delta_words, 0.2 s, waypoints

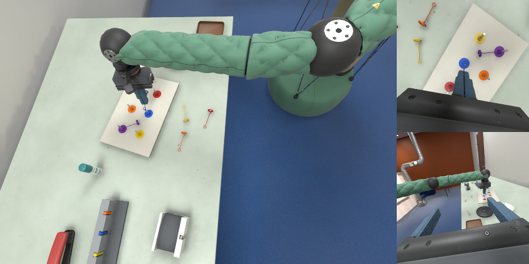R 12 392 885, -12 7 -99, -99 -1 12, 110. L -261 625 341, 1 97 -26, -100 0 0, 0. Camera 692, -11 94 33, 99 12 0

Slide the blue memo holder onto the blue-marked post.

R right 0 tipaway 0 L left 1 down 2 away 1 tipaway 0 close 1
